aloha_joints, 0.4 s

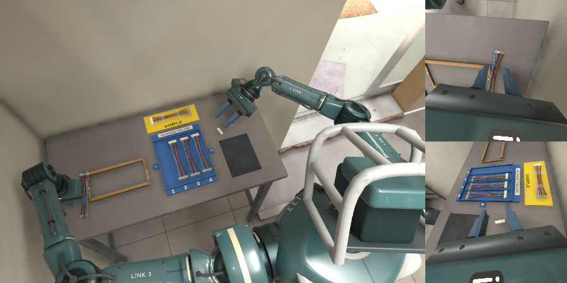R joints 71 11 -72 57 -62 69 -73, 528 85 875, -23 78 -58, 96 28 0, 40. L joints 102 84 -109 71 97 -87 158, 384 604 864, -3 -7 -100, 15 99 -8, 33. Torso joints 322. Base. Camera -10 293 1812, 44 -14 -89, -30 -95 1
[1.788, 1.460, -1.908, 1.246, 1.698, -1.510, 2.762, 0.30, 1.231, 0.190, -1.265, 0.989, -1.078, 1.201, -1.282, 0.36, 0.322, 0.000, 0.000, 0.000]

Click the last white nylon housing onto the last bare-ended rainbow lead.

[1.712, 1.457, -1.933, 1.267, 1.697, -1.400, 2.721, 0.30, 1.168, 0.165, -1.274, 0.926, -1.092, 1.173, -1.359, 0.36, 0.322, 0.000, 0.000, 0.000]
